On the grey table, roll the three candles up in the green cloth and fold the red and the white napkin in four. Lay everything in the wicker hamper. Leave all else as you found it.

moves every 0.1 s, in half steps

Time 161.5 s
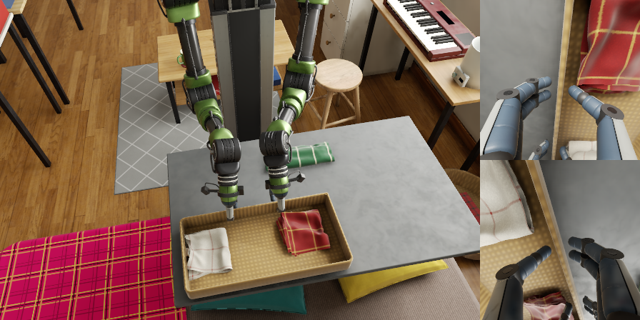C551 R479765412500600500500500600026t500478645i512521646m488521647e452727516 L517766419500600500518500402026t500522645i512479646m488479646e539723523

R512428516t500487500i500513500m500513500 L506430513t500513500i500487500m500487500
R523420534t500479500i500521500m500521500 L514422526t500521500i500479500m500479500
R542440557t500474500i500526500m500526500 L531438551t500526500i500474500m500474500
R558468580t500472500i500528500m500528500 L543466573500498500500t500528500i500472500m500472500
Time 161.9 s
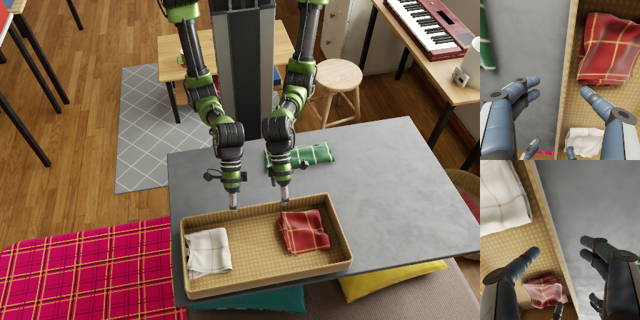C551 R483754418501600499500501600070t500455646i512543647m488543647e453727516 L520754424500600500518500402070t500544646i512457647m488457647e540724524

R568492594502498498500 L555488589500496502500
R574502598m500512499 L558500594
R572504598501498496500 L558502596499496504500
R572504598501498496500t500499500 L558506596502496502500
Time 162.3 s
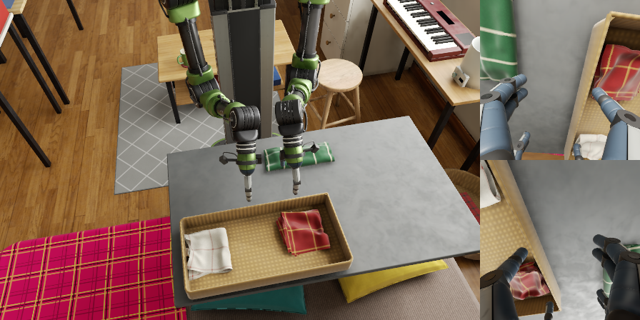C551 R495753433502600499499501600101t500440646i512558647m488558647e453729524 L530753439498600499520499402101t500560646i512442647m488442647e545729538

R572504598501496496500 L558506596502496502500
R572504598 L558506596502496502500
R574504598503496496500 L558504596500496502500
R572506598 L556506596500494502500
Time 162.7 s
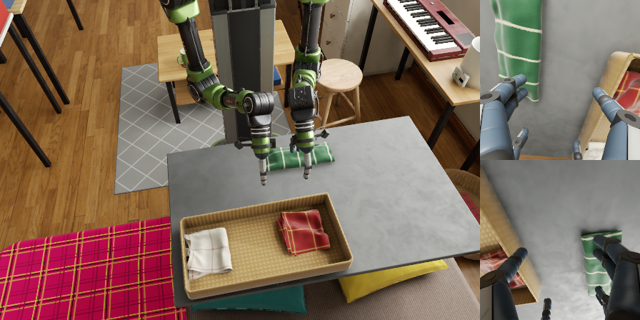C551 R507753449504600500497500600102t500440646i512558647m488559647e452731532 L540754454496600499522500402101t500560646i512442647m488441647e550732553

R572510596503498496500 L556510594500494502500
R572520596501498496500 L557518592502494502500
R572528594501496496500 L557528590502496502500
R571536590 L555538587
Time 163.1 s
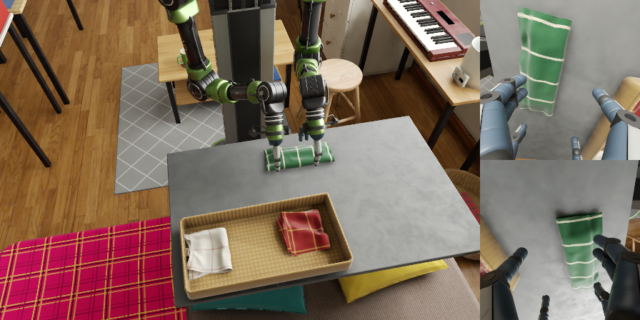C551 R519756465505600500495500600102t500440646i512558647m488559647e452731537 L549757469495600499525500403101t500560646i512442647m488441647e552732570

R563538579 L549538576500498502500
R551534565 L539534563
R532522541 L524522540
hold
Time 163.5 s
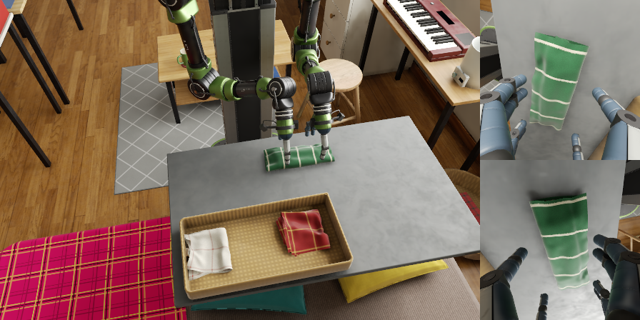C551 R527761474505600500495500600102t500440646i512558647m488559647e452731539 L555761478494600499526500403101t500560646i512442647m488441647e551729584

hold
hold
hold
R499516506 L497518506
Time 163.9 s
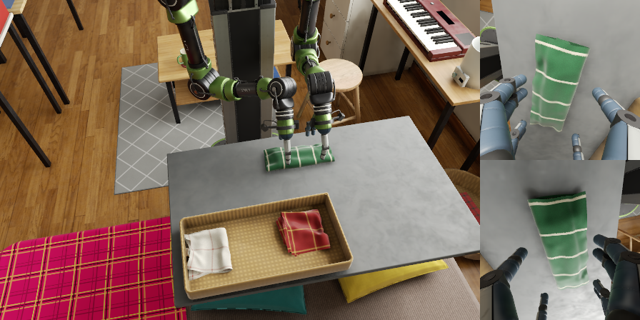C551 R528761474506600501495500600102t500440646i512558647m488559647e452731539 L556762479494600499526501403101t500560646i512442647m488441647e550729585

R499532508 L497534508500502500500
R498552510500502500500 L496554510
R498560510 L497560508
R499560508 L499560508
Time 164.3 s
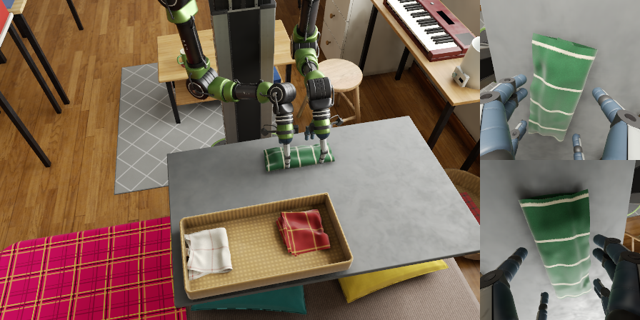C551 R528769475506600501496499600102t500440646i512558647m488559647e450732540 L556770480494600499525501403101t500560646i512442647m488441647e550729587

R497552508 L499552506
R497540506 L499540504
R499528504 L497528504
L498518502
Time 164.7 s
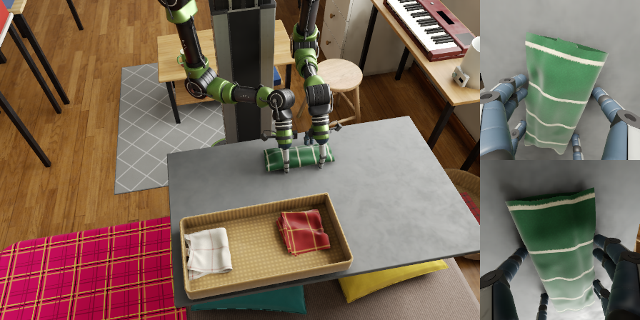C551 R527776476506600501496499600102t500440646i512558647m488559647e449732541 L556776480494600499525501403102t500560646i512441647m488441647e550728588

R500508502
hold
Rt500504500i500495500m500496500 Lt500496500i500505500m500504500
Rt500511500i500487500m500488500 Lt500488500i500513500m500512500
Rt500511500m500488500
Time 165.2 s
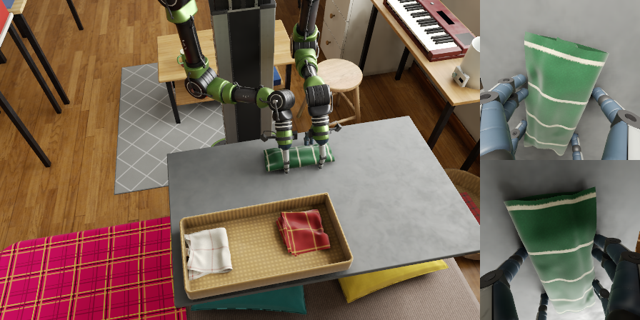C551 R527776476506600501496499600096t500443646i512557646m488555646e449732541 L556776480494600499525501403097t500558645i512442646m488445647e550728588

Rt500511500i500487500m500488500 Lt500488500i500514501m500512500
Rt500512500i500487501m500488500 Lt500488500i500514501m500512500
Rt500512500i500487501m500488500 Lt500487500i500514501m500512500
Rt500512500i500487501m500488500 Lt500487500m500512500
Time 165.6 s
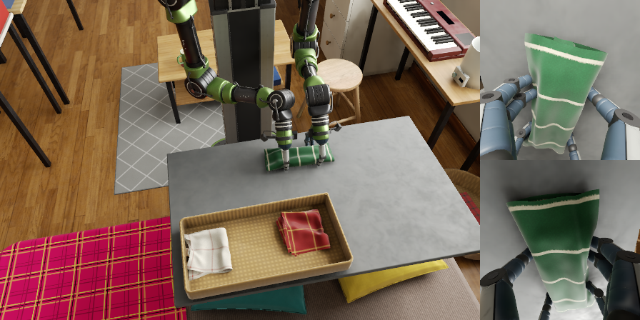C551 R527776476506600501496499600071t500456646i512545646m488542647e449732541 L556776480494600499525501403073t500546645i512451646m488459647e550728588

Rt500512500i500488500m500488500 Lt500488500i500513500m500512500
Rt500499500i500488500m500499500 Lt500500501i500512500m500501500
Rt500497500i500488500m500502500 Lt500502500i500512500m500498500
Ri500488500 Li500512500
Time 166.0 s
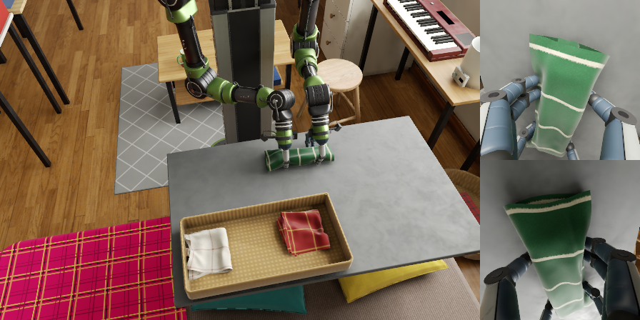C551 R527776476506600501496499600060t500459646i512535647m488538647e449732541 L556776480494600499525501403062t500540646i512461646m488462647e550728588

Ri500488500 Li500512501
Ri500488500 Li500512500
Rt500503500i500499500m500498500 Li500512500
Rt500507499i500497499m500495499 Li500512500
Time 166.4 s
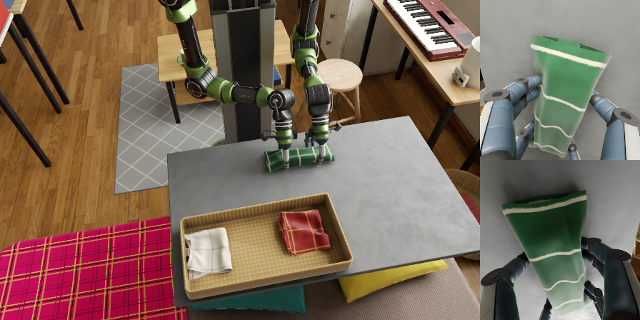C551 R527775476506600501496499600062t500456646i512531647m488540647e449732540 L556776480494600500525501403064t500544645i512465647m488459647e550728588

Rt500511499i500495498m500492499 Li500512500
Rt500510499i500493499m500492499 Lt500499500i500509500
Rt500509499i500491499m500493500 Lt500496500i500503500m500503500
Rt500507499i500490499m500493500 Lt500492500i500505499m500506500
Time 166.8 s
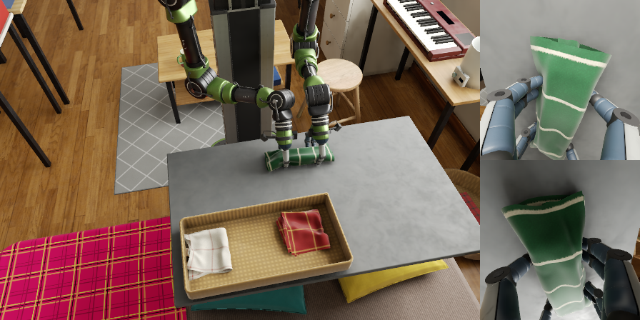C551 R527776476506600501496499600047t500466645i512529646m488533646e449732541 L556776480494600500525502403063t500543645i512467647m488459647e550728588

Rt500507499i500490499m500493499 Lt500490499i500508498m500508499
Rt500507499i500490499m500493499 Lt500490499m500507499
Lt500491499i500510499m500506499
Rt500507499i500490499m500494499 L499506506t500492499i500509499m500506499
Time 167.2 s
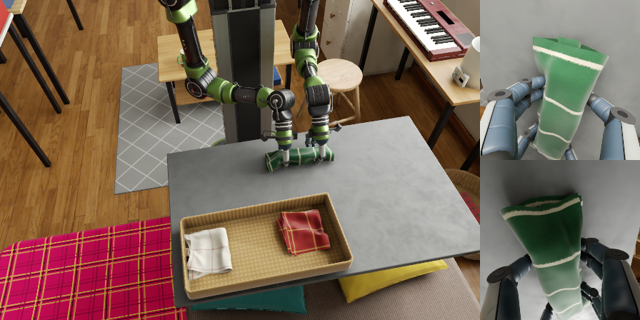C551 R527776476506600501496499600043t500468645i512526646m488529646e449732541 L556776480494600499525501403049t500535645i512471645m488467646e550728588

R500498502 L499500506t500493499i500509499m500505499
R500490502 L499490504t500493499i500510499m500505499
R500476502 L500478502m500505500
R499464504t500508499m500494499 L498464502t500493499i500509499
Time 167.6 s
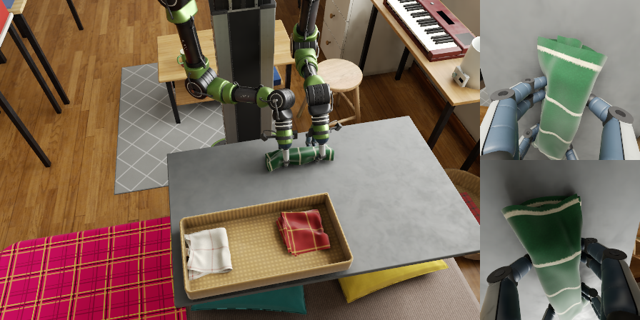C551 R527774476506600501496499600042t500468645i512525647m488529646e449732541 L556775480494600499525501403042t500532644i512474646m488471645e550728588

R499456504i500490498 L497458504
R499456504 L497458504i500510498
R499468504 L497470504i500510498m500504499
Lt500492499
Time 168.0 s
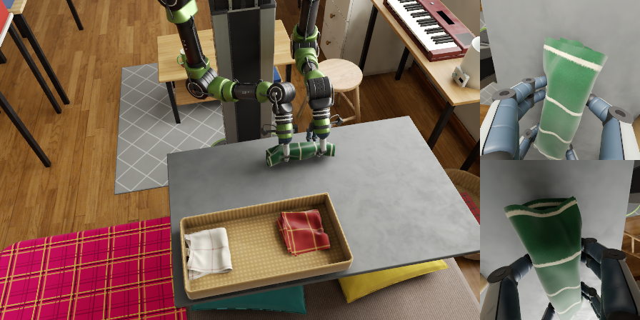C551 R527767476506600501496500600042t500468645i512525647m488528646e450732540 L556768480494600499525500403042t500532644i512474647m488472646e550728587

Lm500504499
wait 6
Rm500494499
hold
hold
